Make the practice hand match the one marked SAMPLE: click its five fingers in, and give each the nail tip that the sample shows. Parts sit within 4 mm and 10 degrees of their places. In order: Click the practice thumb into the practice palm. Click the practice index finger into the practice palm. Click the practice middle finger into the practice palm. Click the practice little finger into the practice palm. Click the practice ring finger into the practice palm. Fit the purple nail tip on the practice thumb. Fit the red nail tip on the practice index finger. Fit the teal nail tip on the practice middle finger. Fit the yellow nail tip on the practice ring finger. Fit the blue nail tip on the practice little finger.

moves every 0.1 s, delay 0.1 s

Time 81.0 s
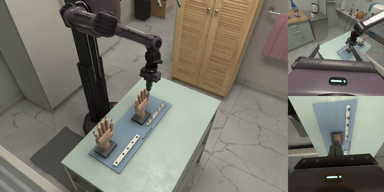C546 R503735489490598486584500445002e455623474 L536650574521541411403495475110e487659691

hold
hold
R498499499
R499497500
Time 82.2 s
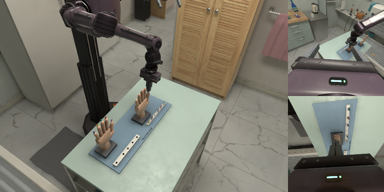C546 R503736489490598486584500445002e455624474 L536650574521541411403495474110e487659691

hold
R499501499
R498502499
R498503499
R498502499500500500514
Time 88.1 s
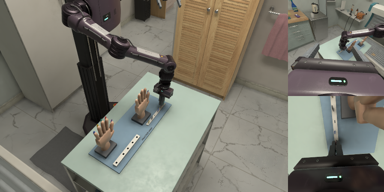C546 R523764489491598485416500554002e465661489 L536650574521541411403495475110e487660691

R501487504
R501493505
R500497504
hold
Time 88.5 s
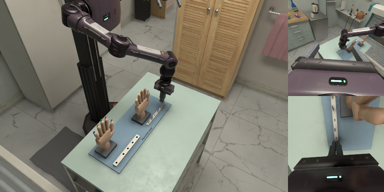C546 R524760490491598485416500554002e465660489 L536650574521541411403495474110e487660691

hold
hold
R496491499501493500500e499491494
R494481497501484500500e495482484
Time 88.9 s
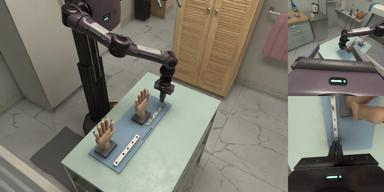C546 R524759490491599485414500551002e465658488 L536650574521541411403495475110e487660691

R491467495500472499500 L498499500
R488458494500462499500
R486454493501456500500
R485455493501453501500
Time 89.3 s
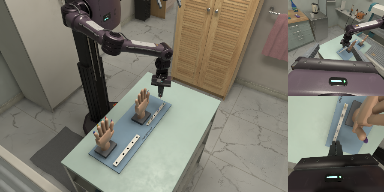C546 R520742488501599483400501499002e457645474 L536650574521541411403495475110e487660691

R485458493501452501500
R485463494502452501500e472469479
R484467494502452501500
R484469494502452502500
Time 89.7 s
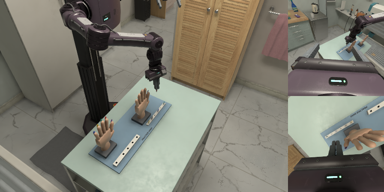C546 R514726485510599489426501432002e444631464 L536650574521541411403495475110e487660691

R484472495501451503500
R483475494501452503500
R483479494501452503500
R483482494500452503500e485484497
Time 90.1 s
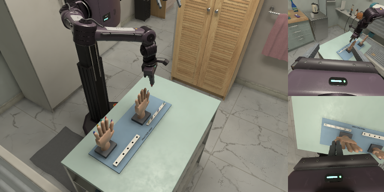C546 R508716483511599498482500402002e435625460 L536650574521541411403495475110e487660691

R483487495500451503500e488484499
R484491495500452502500e491488500
R484497495499454502500e493491500
R485501495498457501500e496493501
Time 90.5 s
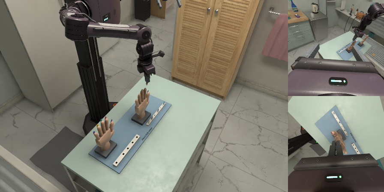C546 R501711481506600504552500415002e429619459 L536650574521541411403495475110e487660691

R488503496499467501500
R492503497500479501500
R495502499500490500500
hold
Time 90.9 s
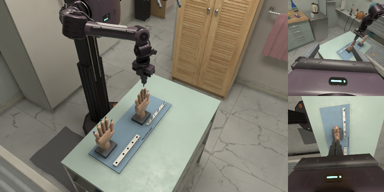C546 R497712479503600505584500445002e427616459 L536650574521541411403495474110e488660691

R499499500
hold
hold
R500502503
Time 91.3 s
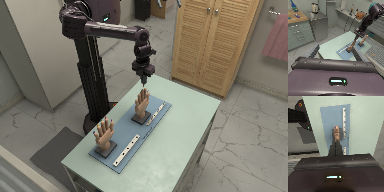C546 R497712479503600505584500445002e427616459 L536650574521541411403495475110e488660691

R501504506
R501506505
R501506503
R500509501
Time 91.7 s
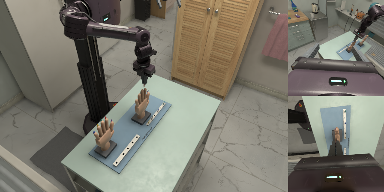C546 R498714481503600505584500445002e428617459 L536650574521541411403495474110e488660691

R498511499
R498509498
R499505499
R499504499
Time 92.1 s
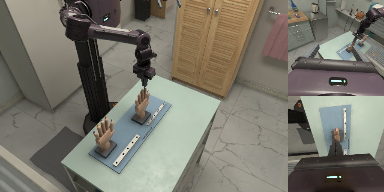C546 R498718481503600505584500445002e430619459 L536650574521541411403495474110e488660691

R499503499499500500500
R499502500
R499502500
R499502499
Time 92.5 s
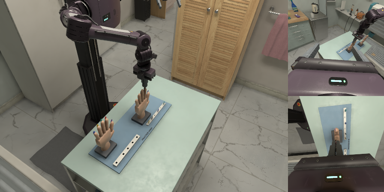C546 R498720481503600504584500445002e430620459 L536650574521541411403495474110e488660691

hold
hold
R498501499
R498502499
R499503499
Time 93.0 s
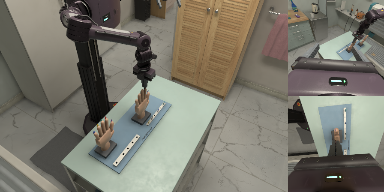C546 R498721481503600504584500445002e430620459 L536650574521541411403495474110e488660691

R499502500500500500514
R499501500
hold
hold
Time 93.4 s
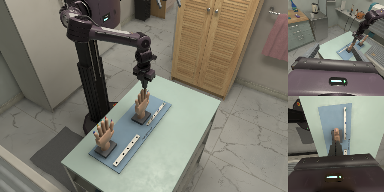C546 R498721480503600504584500445002e431621459 L536650574521541411403495474110e488660691

hold
hold
hold
hold
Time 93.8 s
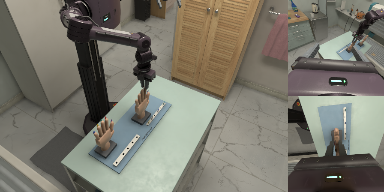C546 R498722480503600504584500445016e431621459 L536650574521541411403495474110e488660691

R498493500
R498486499
R498479499501504500500
R499475499501511499508
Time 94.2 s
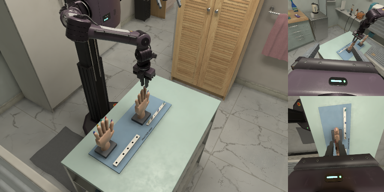C546 R498718480503600504583500444016e430619459 L536650574521541411403495475110e488660691

R500480500501523499500
R502488500501535499500e498500499
R505499501501543499500e504504500
R510507503500547499500
